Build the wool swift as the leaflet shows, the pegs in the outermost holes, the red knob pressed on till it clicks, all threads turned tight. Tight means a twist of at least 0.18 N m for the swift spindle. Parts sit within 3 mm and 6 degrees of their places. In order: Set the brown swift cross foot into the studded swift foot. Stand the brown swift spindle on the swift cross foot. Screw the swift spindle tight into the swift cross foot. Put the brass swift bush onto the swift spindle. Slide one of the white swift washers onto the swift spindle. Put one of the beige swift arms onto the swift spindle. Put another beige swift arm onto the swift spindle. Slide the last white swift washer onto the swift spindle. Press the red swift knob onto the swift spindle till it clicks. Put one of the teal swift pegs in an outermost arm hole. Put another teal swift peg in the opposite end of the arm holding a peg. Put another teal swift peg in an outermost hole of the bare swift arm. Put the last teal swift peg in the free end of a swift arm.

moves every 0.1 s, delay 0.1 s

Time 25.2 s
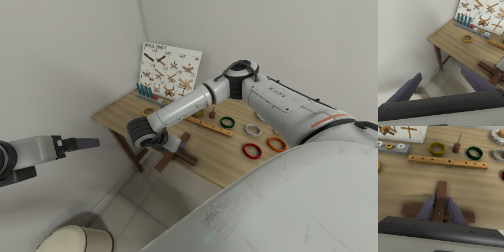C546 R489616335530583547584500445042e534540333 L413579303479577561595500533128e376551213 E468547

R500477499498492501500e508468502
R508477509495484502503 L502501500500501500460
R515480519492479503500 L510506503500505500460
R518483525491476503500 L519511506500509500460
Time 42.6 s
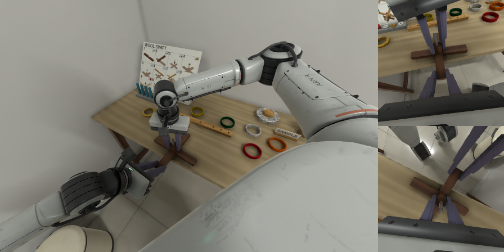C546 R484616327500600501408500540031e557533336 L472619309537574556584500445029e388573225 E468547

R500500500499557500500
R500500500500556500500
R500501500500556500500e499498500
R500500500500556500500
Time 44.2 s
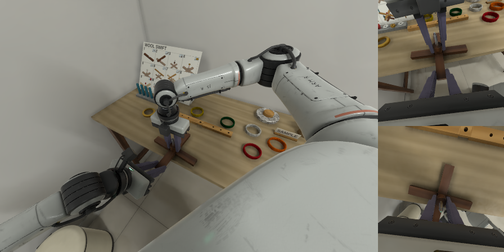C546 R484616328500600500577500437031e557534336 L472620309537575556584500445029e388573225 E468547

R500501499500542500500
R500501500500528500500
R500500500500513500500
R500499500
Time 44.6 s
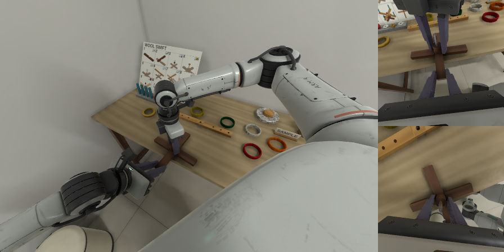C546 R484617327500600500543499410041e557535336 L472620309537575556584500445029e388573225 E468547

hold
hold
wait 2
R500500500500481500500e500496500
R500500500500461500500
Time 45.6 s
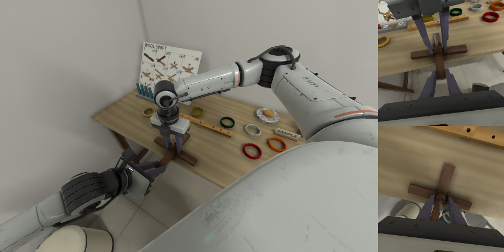C546 R484617327501600500598499478041e557535336 L472620309536575556584500445029e388573225 E468547

R500500500500444500500
R500500500500444500500
R500500500500444500500
R500500501500444500500
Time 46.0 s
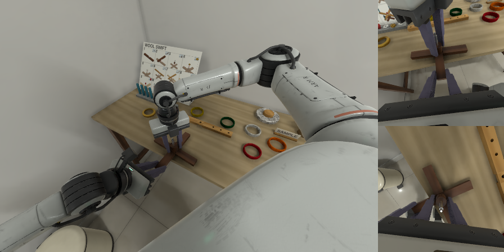C546 R484617327501600500581499559041e557535336 L472620309536575556584500445029e388573225 E468547

R500500500499444500500e501498500
R500500500499444500500
R500500500500443500500
R500500500500443500500
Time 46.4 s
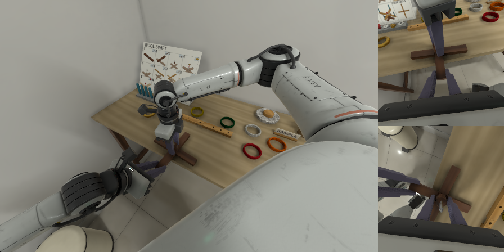C546 R484617327501600500509500600041e557534336 L472620309536575556584500445029e388573225 E468547

R500500500500444500500e501498500
R500500500500444500500
R500500500500444500500
R500500500500444500500
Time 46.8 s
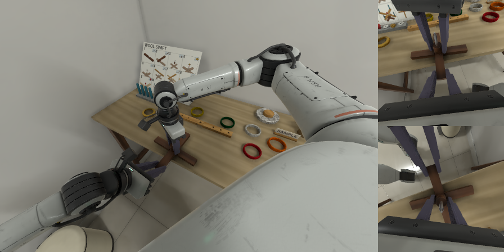C546 R484617327500600501431500572041e557534336 L472620309536575556584500445029e388573225 E468547

R500500500500444500500e501498500
R500500500500444500500
R500500500500443500500
R500500500500443500500
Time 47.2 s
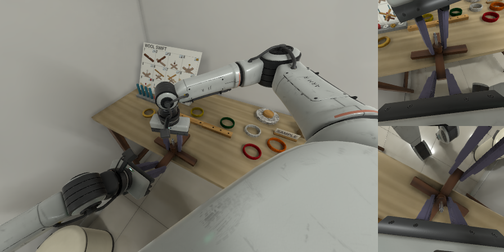C546 R484617327499600501400499495041e557535336 L472620309536575556584500445029e388573225 E468547

R500500500500444499500
R500500500500444499500e499498500
R500500500500444500500
R500500500500446500500
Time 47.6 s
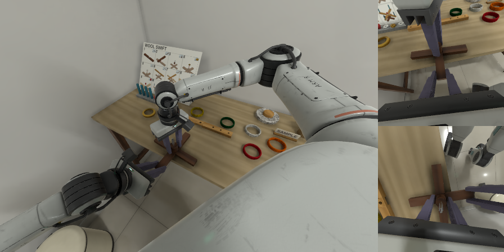C546 R484617327499600500438500421041e557534336 L472620309537574556584500445029e388573225 E468547

R500500500500455500500
R499500500500468500460
R500500500500483500500
hold
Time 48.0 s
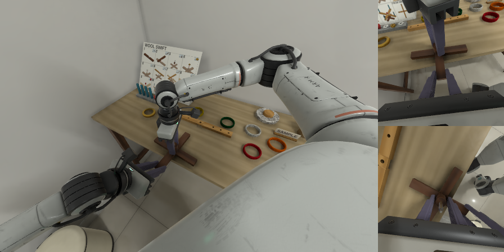C546 R484617327499600500483500401031e557534336 L472620309536575556584500445029e388573225 E468547

hold
R500500500500503500500
R500500500500517500500e499497500
R500500500500533500500
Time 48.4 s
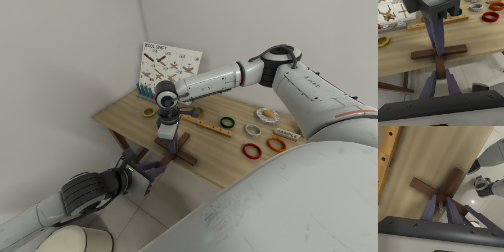C546 R484617327499600500473500404030e557534336 L472620309537575556584500445029e388573225 E468547

R500500500500545500500
R500500500500552500500
R500500500500556500500e499497500
R500500500500556500500
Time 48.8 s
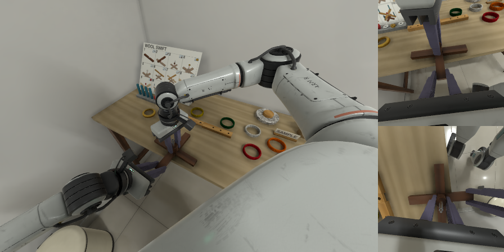C546 R484618327499600501415500448030e557534336 L472621309537575556584500445029e388573224 E468547

R500500500500556500500
R500500500499557500500
R500500500499557500500
R500500500500556500500e499499500
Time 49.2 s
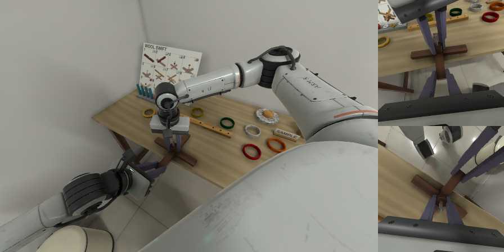C546 R484618327499600500405499530030e557535336 L472621309537575556584500445029e388573224 E468547

R500500500500556499500
R500500500500556500500
R500500500500556500500e501499500
R500500500500556500500
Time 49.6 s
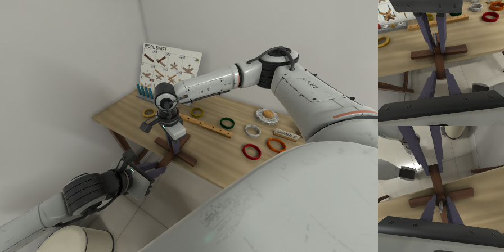C546 R484618327500600501459500591030e557535336 L472621309537575556584500445029e388573224 E468547

R500500500500557500500
R500500500500557500500
R501500500500556500500e501499500
R501500500500556500500
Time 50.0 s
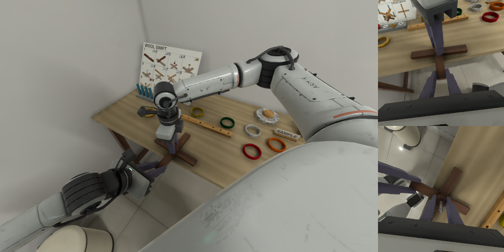C546 R484618327501600500542500591030e556535336 L472621309537575556584500445029e388573224 E468547

R500500500500556500500
R500500500500556500500
R500500500500557500500e501498500 Le500500501
R500500500500557500500
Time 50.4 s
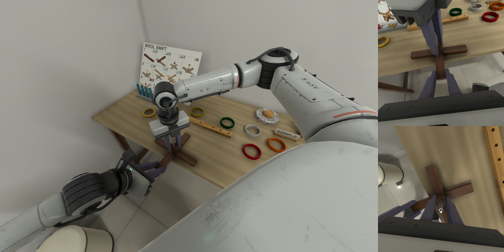C546 R484618328501600499596500528030e557535336 L472620309537575556583500445029e388573225 E468547

R500500500501556500500
R500500500501556500500
R500500500500556500500
R500500500500555501511e502500500
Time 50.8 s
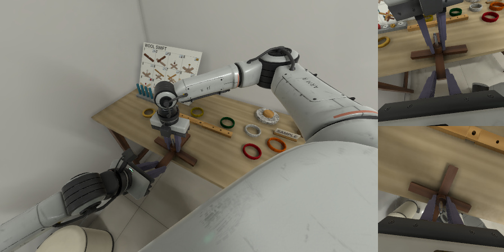C546 R484618328500600499584499446030e557536336 L472620309537575556584500445029e388573225 E468547

R500500500500547500500 Le501504499
R500500499500536500500e500499500
R500500499500520500500
R500500500500507500500
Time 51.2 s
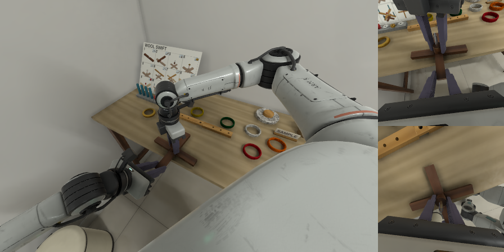C546 R484618327499600499544500410041e558536336 L471620309536575556584500445029e388573224 E468547

hold
hold
L500500500
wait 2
R500500500500481500500
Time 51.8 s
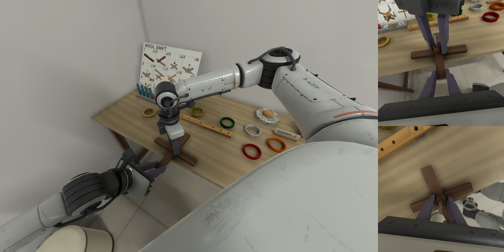C546 R484618327500600499543499410041e558536336 L472621309536575556584500445029e388574224 E468547

R500500500500461500500
R500500500500451500500
R500500500500446500500e498497500 Le500500501
R500500500500444500500
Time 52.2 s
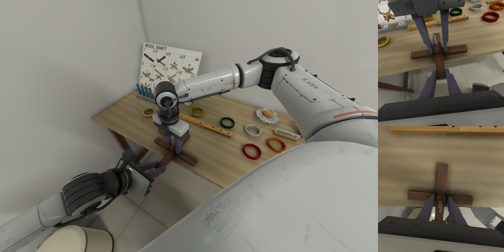C546 R484618327500600499591499458041e557535336 L471620309536575556584500445029e388573224 E468547

R500500500500444500500
R500500500500444500500
R500500501500444501500
R500500501500444501500e501499500
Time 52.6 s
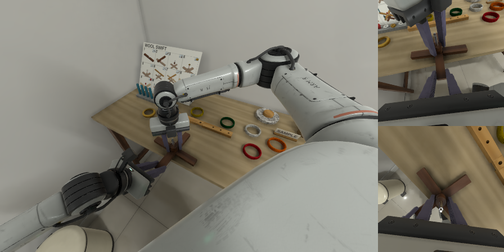C546 R484617327500600499591500541041e557535336 L472620309536575556584500445029e388573224 E468547

R500500500500444500500
R500500499500443500500
R500501500500444500500
R500500500500444500500e500497500 Le500500501
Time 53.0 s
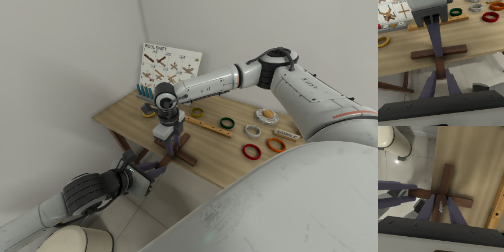C546 R484618327501600500529500596041e557536336 L472621309537574556584500445029e388574224 E468547

R500500500500444500500
R500499500500444500500
R500500500500444500500
R500500500500444500500
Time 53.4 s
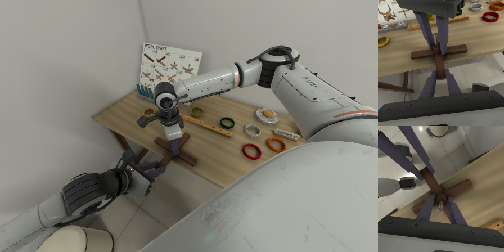C546 R484618327500600501448500585041e557535336 L472621309536575556584500445029e388573224 E468547

R500500500500444500500
R500500500500443500500e501498500
R500500500500443500500
R500500500500444500500
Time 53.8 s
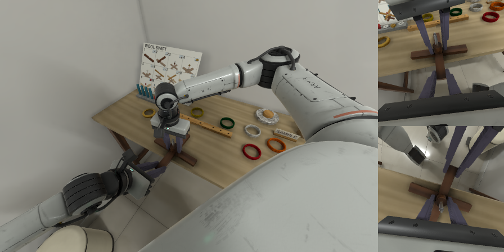C546 R484618327500600501401499516041e557535336 L471621309536575556584500445029e388573224 E468547

R500501500500444500500
R500500500500444500500
R500500500500444499500e499497500
R500500500500444499500
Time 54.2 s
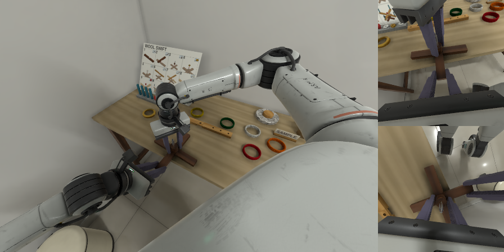C546 R484618327500600500423500436041e557535336 L471621309536574556584500445029e388573224 E468547

R500500500500446500500
R500499500500456500500
R500500500500468500460
R500500500500482500500
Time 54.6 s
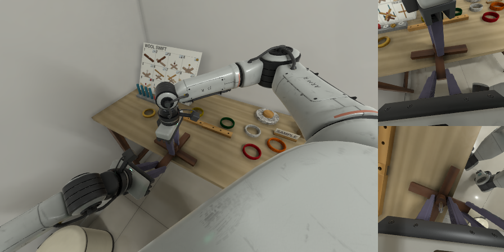C546 R484618327500600500479500402041e557535336 L471621309536575556584500445029e388573224 E468547

R500500500
hold
hold
hold
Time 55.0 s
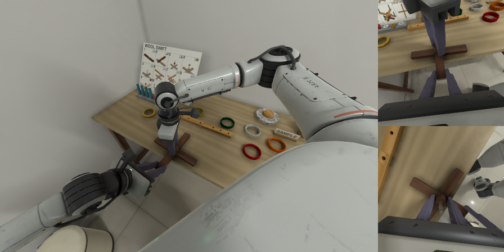C546 R484618328500600500484500401031e557535336 L472621309536575556584500445029e388573224 E468547

hold
hold
R500500500500503500500
R500500500500517500500
R500500500500532500500e500498500
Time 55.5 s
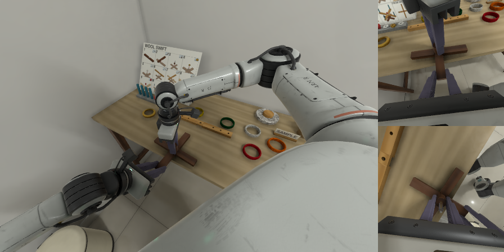C546 R484618327500600500479500402031e557535336 L472621309536575556584500445029e388573224 E468547

R500500500500545500500
R500500500500553500500
R500500500500556500500e500500500
R500501500500556500500
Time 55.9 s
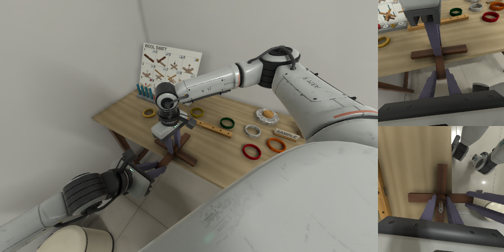C546 R484618327500600500421500439031e557535336 L472621309537575556584500445029e388573224 E468547

R500501500500556500500
R500501500500556500500e500500500
R500501500500556500500
R500501500500557500500
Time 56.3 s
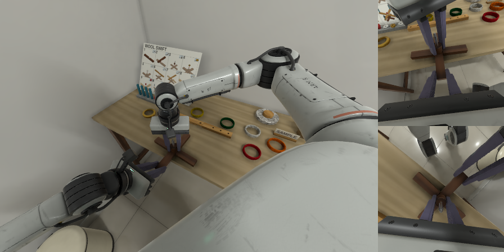C546 R484618327500600500402500519031e557535336 L472621309537575556584500445029e388573224 E468547

R500501500500557500500e500499500
R501501500500556500500
R501501500500556500500
R501501500500556500500
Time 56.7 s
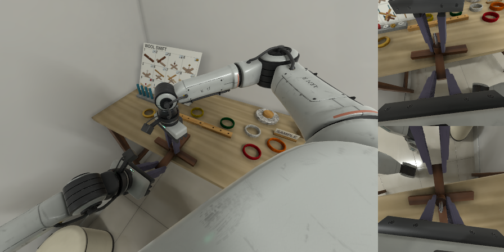C546 R484618327500600500450500587031e557535336 L472621309537575556584500445029e388573224 E468547

R501501500500556500500e499499500 Le500500501
R501501500500557500500
R501501500500557500500
R501501500500556500500
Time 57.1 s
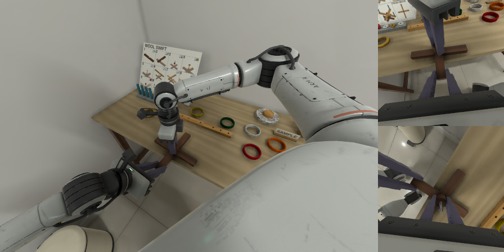C546 R484618328500600500533500594031e557535336 L472621309537574556584500445029e388573225 E468547

R501501500500556500500e500499500 Le500500501
R501501500500556500500
R500501500500556500500
R500501499500557500500
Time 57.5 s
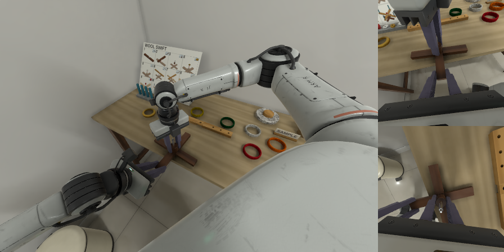C546 R484618328500600500593500538031e557535336 L472620309537574556583500445029e388573225 E468547

R500501499500557500500e502501500
R500501499500556500500
R500501499500556500500
R500501499500555500500e501500500
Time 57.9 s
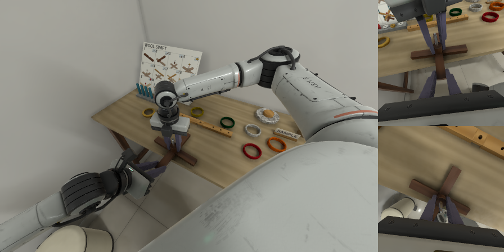C546 R484617328500600500589500455031e557535336 L472620309537574556584500445029e388572225 E468547

R500501499500547500500
R500501499500536500500
R500501500500520500500
hold
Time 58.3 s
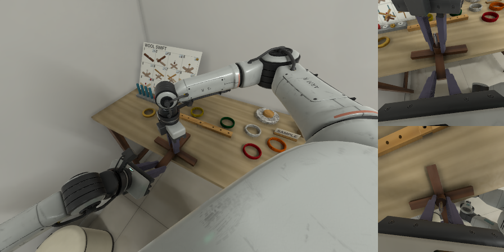C546 R484617328500600500545500411031e557536336 L472620309537575556583500445029e388572225 E468547

hold
R499501500500500500510
hold
hold
hold
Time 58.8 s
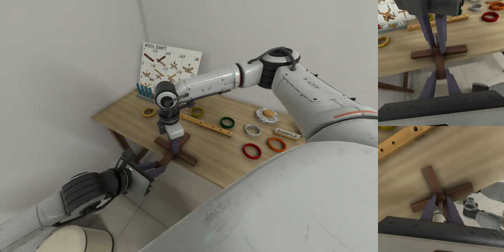C546 R484617328500600500543500410031e557536336 L472620309537575556584500445029e388572225 E468547

hold
hold
R500499500500497500500
R500499500500482500500
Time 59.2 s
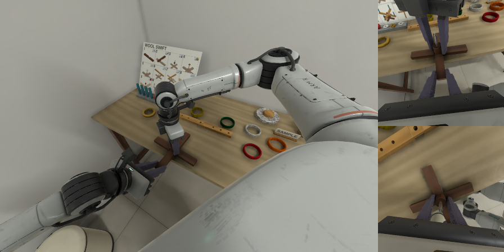C546 R484618327500600500543500410041e557536336 L471620309537575556584500445029e388572225 E468547

R500499500500465500500
R500500500500454500500e500498500
R500500500500449500500
R500500500500447500500
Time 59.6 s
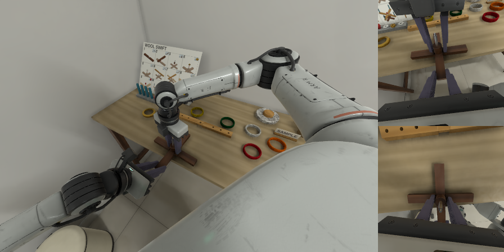C546 R484618327500600500584500446041e557535336 L471620309536575556584500445029e388573225 E468547

R500500500500447500500e500499500
R500500500500447500500
R500500500500446500500
R500501500500446500500e500498500
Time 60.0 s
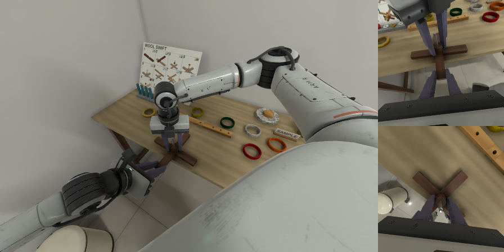C546 R484618327501600500597499523041e557536336 L472620309536575556584500445029e388573225 E468547

R500500500500447500500 Le501504499
R500500500500447500500
R500500500499447500500
R500500501499447500500e501498500
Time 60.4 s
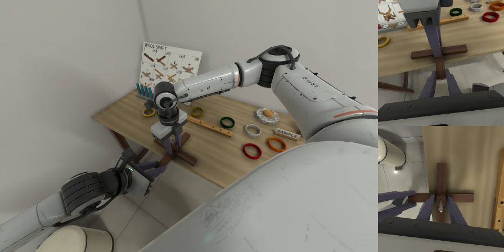C546 R484617327501600500550499587041e557535336 L472620309536575556584500445029e388573224 E468547

R500500500500447500500
R499500500500446500500
R499500500500446500500
R500500500500447500500
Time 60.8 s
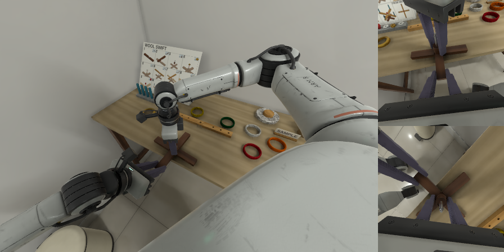C546 R484618328501600500472500596041e557535336 L471620309536575556584500445029e388573225 E468547

R501500500500447500500e502498500
R501500500500447500500
R500500500500447500500
R499500500500447500500
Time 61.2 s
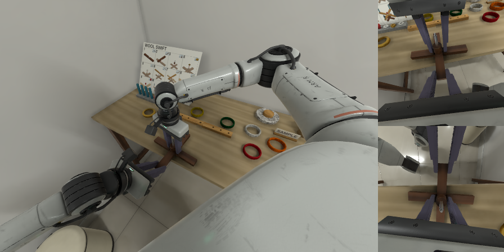C546 R484618327500600501411500546041e557535336 L471620309536575556584500445029e388573224 E468547

R500500500500447500500e501498500
R500500500500446500500
R500500500500448500500
R500500500500458500500
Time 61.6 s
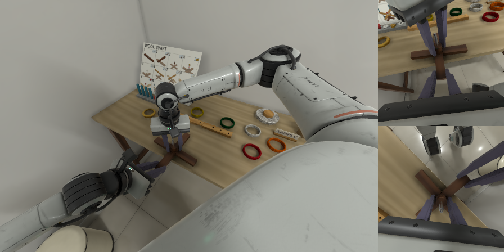C546 R484618327499600500405500467041e557535336 L471621309536575556584500445029e388574224 E468547

R500500500500470500460
R500500499500484500500
hold
R500500500
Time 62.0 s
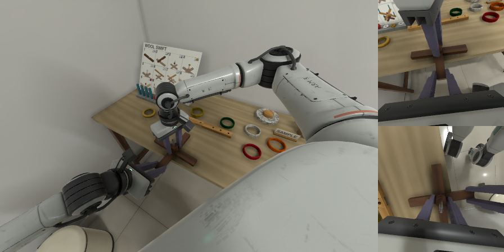C546 R484618327499600500424499435032e558535336 L472621309536575556584500445029e388574224 E468547

hold
hold
R500500500500502499500
R500500500500515499500
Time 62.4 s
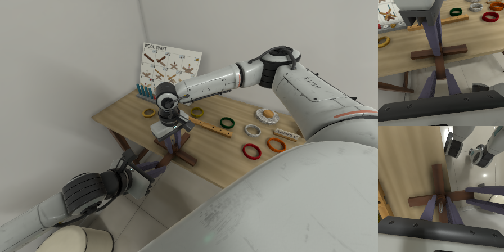C546 R484618327499600500423500436031e557535336 L471621309536575556584500445029e388574224 E468547

R500500500500530500500e500498500
R500500500500542500500
R500500501500549500500
R500501501500552500500e500500500
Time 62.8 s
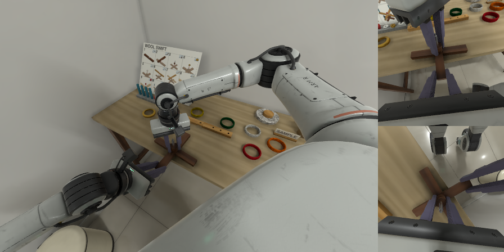C546 R484618327500600500401500489031e557535336 L472621309536575556584500445029e388574224 E468547

R500501501500552500500
R500501501500552500500
R501501501500552500500e499499500 Le500500500
R501501501500552500500
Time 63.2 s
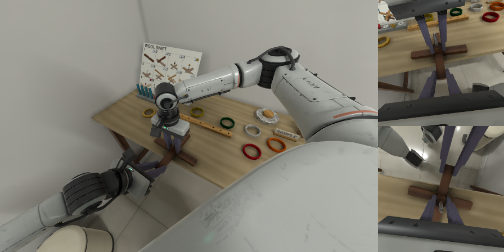C546 R484618327500600500422500563031e557535336 L472621309536575556584500445029e388573225 E468547

R501501500500552499500
R501501500500553499500
R501501500500553500500
R501501500500552500500e500499500 Le500500500
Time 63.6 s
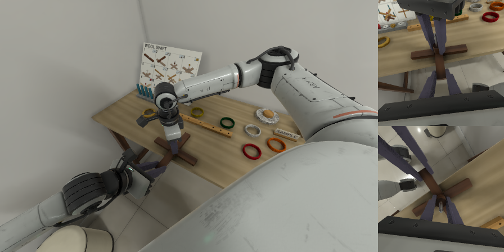C546 R484618328500600500490500600030e557536336 L472621309537575556584500445029e388573225 E468547

R501501500500552499500
R501501500500552499500
R501501500500552500500
R501501500500552500500e501499500 Le500500500
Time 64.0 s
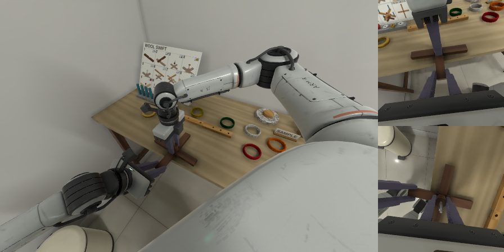C546 R484618328500600500563500577030e557536336 L472620309537575556583500445029e388573225 E468547

R501501500500551500500
R500501500500545500500
R500501500500536500500
R500501499500521500500
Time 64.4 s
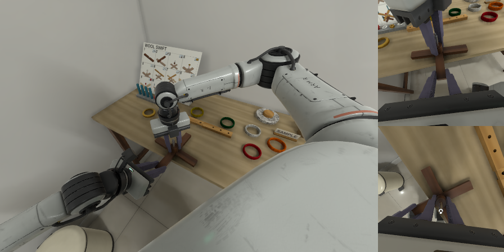C546 R484618328500600499597500524032e557535336 L472620309537575555583500444029e388573224 E468547

hold
hold
R499500500500501500515 L500500500500499500517
hold
hold
